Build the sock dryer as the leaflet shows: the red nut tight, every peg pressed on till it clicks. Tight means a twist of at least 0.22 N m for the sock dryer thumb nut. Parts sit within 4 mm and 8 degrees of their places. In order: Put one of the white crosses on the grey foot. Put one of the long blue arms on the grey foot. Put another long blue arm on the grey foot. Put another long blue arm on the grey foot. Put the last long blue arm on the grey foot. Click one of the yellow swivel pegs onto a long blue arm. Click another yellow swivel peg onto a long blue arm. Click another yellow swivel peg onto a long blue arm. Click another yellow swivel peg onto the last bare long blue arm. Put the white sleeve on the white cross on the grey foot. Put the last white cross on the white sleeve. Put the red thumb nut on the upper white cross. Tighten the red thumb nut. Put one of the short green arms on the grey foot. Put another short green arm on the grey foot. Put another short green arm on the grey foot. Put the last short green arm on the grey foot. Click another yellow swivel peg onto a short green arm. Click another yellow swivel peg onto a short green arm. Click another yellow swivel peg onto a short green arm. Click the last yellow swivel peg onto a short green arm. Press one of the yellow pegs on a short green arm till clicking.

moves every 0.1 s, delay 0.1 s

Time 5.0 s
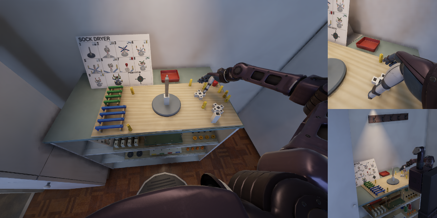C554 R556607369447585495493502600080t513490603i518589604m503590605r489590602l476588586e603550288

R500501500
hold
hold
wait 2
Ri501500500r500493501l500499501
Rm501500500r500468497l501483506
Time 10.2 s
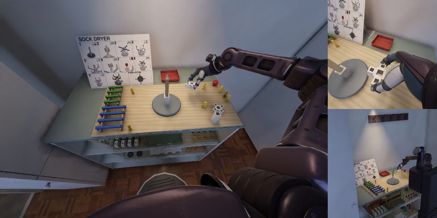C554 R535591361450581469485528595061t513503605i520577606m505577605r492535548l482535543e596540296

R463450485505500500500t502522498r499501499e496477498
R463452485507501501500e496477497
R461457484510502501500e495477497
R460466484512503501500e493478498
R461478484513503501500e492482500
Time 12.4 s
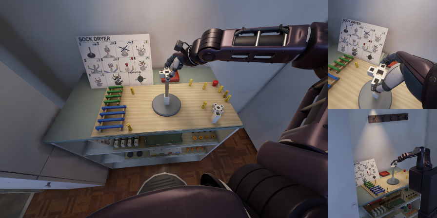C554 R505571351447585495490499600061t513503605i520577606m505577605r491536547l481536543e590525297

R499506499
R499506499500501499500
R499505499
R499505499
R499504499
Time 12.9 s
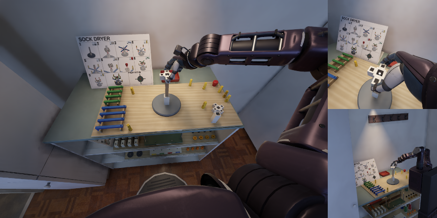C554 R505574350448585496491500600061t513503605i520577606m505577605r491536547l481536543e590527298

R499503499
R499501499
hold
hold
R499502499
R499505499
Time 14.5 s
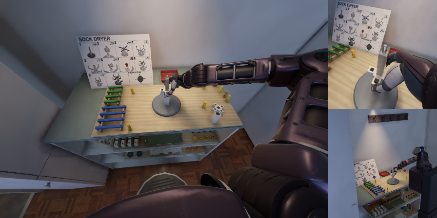C554 R505598351448585495491500600061t513503605i520577606m505577605r491536547l481536543e589540303

R499509499
R499504499
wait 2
Rt501511500i500494500m500494500
Rt500499500i500499500m500499500
Rt500498500i500502500m500502500
Rt500496500i500504500m500504500
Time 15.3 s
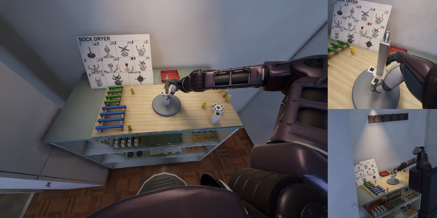C554 R505601351448585496491500600064t513501604i520578605m506578605r491536547l481536543e588542303

Rt500492500i500506501m500508500r500500501l500500501
Ri500506500m500506500r501497503l501498504
Ri500502500m500503500r500498505l500499503
Rt499500500r500499503l501498504
Rt500501500r500500502l500500502
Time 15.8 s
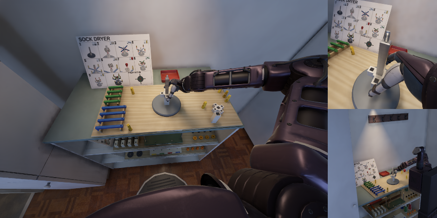C554 R505601351448585496491500600078t513494605i520584606m506585605r491534551l482533547e588542303

Rr500500502
R499496499l500500501
R498492499r500500502l500500501
R496482499500501499500r500500502l500500501
R494471499500501498500l500500501e495477499
R491462499500502496500r500500502
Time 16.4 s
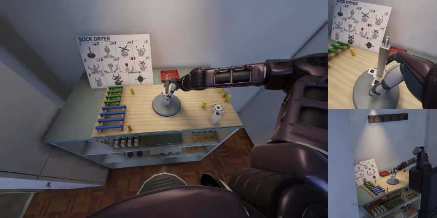C554 R504595351449586496492500600077t513494604i520584606m506585605r492533554l482534549e588537303

R487458498500504495500
R484467498500505493500l501499501
R483484499501505493500
R485505499501504494500
R489521499500503496500
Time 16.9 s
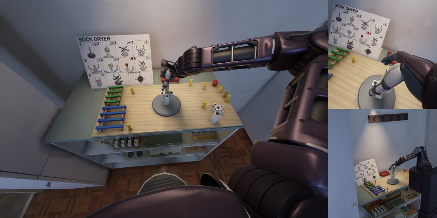C554 R499583351456590500499500600077t513494604i520584606m506585605r492533555l482533550e579527306

R491527499500502497500e487509511
R494523499
R496514498
R497507498r500501501
hold
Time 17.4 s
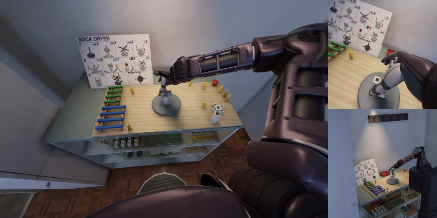C554 R497592351459591501502499600077t513494604i520584606m506585605r492534555l482533550e576530309

hold
R497501498
R497497498e500495501
R497491499e500489501
R497484499r500500501e500483500
R498479498e501480499
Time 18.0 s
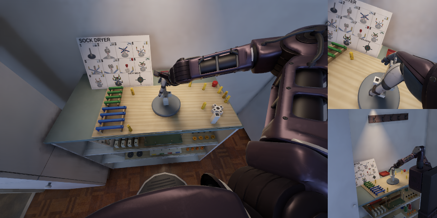C554 R497592351459591501502500600077t513494604i520584606m506585605r491534556l482533550e575530309

R498472498r500499501e501475498
R498474498e501476499
R498475499e501477499
R498479499r501500500e500480500
R498480499e500481500
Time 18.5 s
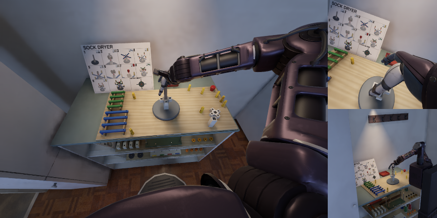C554 R497590351459591501502499600077t513494604i520584606m506585605r492534556l482533550e576529308

R498480499r500500499e501480500
R499480499e501480500
R500479499e501479500
R500479499e501478500
R499475499e501476500
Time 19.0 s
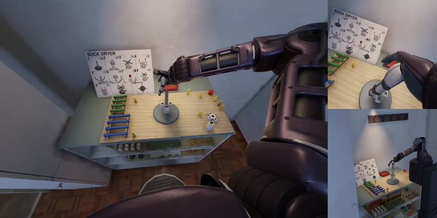C554 R497591350459591501501499600077t513494604i520584606m506585605r492534556l482533550e576528309

R499476499e501476500
R499475499e501476500
R499476499e501476500
R499475499e501475500
R499474498e500475499
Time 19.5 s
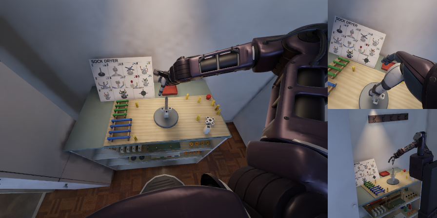C554 R497591351459591501501499600077t513494604i520584606m506585605r492534556l482533550e576530309

R499477498e501478499
R499479499e501480500
R499483499e500481501
R499488499e500485501
R499494498
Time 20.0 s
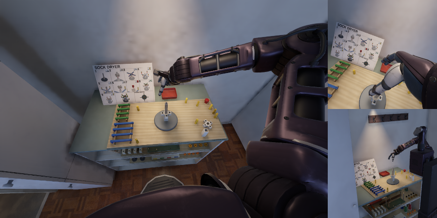C554 R497592351459591501501499600077t513494604i520584606m506585605r492534556l482533550e576530309

R499498499
R499499499
hold
hold
B501500503
B503499514
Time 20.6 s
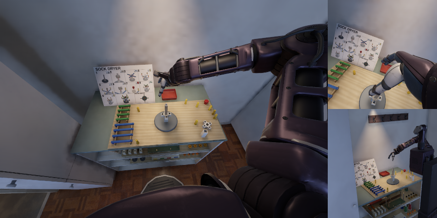C554 R497592350459591501501499600077t513494604i520584606m506585605r492534556l482533550e576530309

B506497530
B509496546
B512496559
B514495568
B516495574
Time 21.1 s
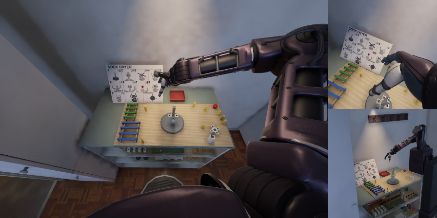C554 R496592351459591501501499600077t513494604i520584606m506585605r492534556l482533550e573530312

B516495574
B514495569
B512495558
B509496546
R500498497500500500500 B506498531
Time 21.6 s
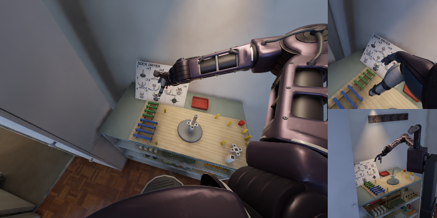C554 R497592350460591501501500600077t513494604i520584606m506585605r492534556l482533550e576530308

hold
hold
hold
hold
hold
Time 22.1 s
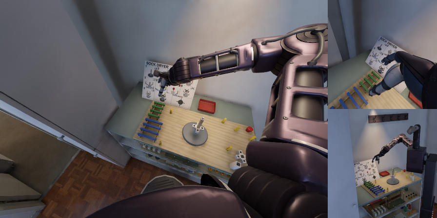C554 R497592351459591501501500600077t513494604i520584606m506585605r492534556l482533550e576530309

hold
hold
hold
hold
R497504498500501499500
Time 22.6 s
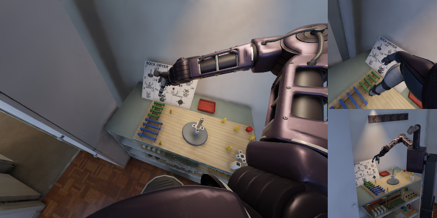C554 R497592351460591501501500600077t513494604i520584606m506585605r492534556l482533550e575530309

R494510499500502498500
R489521499500503495500
R484532500500505493500
R479543499499507491500e458519521
R475550499499508490500t500506500i500495500m500495500e450524521
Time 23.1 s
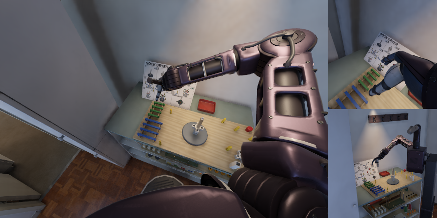C554 R490607351470595503510500600077t513494604i520584606m506585605r492534556l482533550e564536315

R475554499499508489500t500513500i500489500m500489500e445529518
R475556499499508489500i500490500m500489500e447533513
R476556498499508490500t500511500i500490500m500488500e446537508
R476557498499508490500t500512500i500490500m500488500
R477556499498508490500t500513500i500490500m500488500e454549497
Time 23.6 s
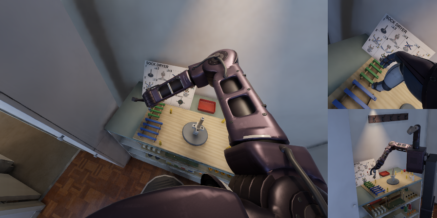C554 R479635351488599503523500597041t513513605i520567606m506566606r492534556l482533550e538552321

R478555499498507491500t500511500i500488500m500488500e459553491
R481549499498506492500t500501499i500498499m500498499e463546487
R485539499499505494500t500508498i499494498m500495498r500500499l500500499e466534486
R489529499499504495500t500501500i500497500m500498500r500501500l500501500
R493517499t500508498i500493499m500494499r500500499l500500499
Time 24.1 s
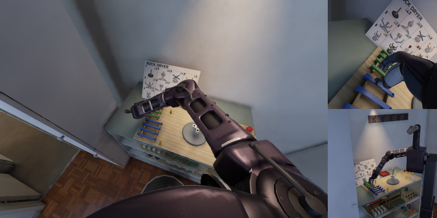C554 R472656351500600500532500595022t513522604i520557605m506557605r492534555l482533550e520572315

R497507499500501499500t501513497i499492499m499492498r500500497l500500498
Rt500501500i500499500m500499500r500499500l500499500
Rt500505500i500498500m500498500r500500499l500500499
R500500499t499493502i501504501m500504502r500500502l500500502
hold
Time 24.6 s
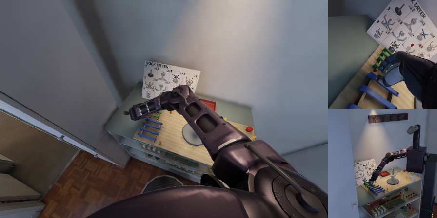C554 R471657351500600500533500595012t513529603i520553605m505553604r492533554l482533549e518574314

R500501499
R500503500t500497501
R500508500
R500514500e499516494
R500517499e500520492
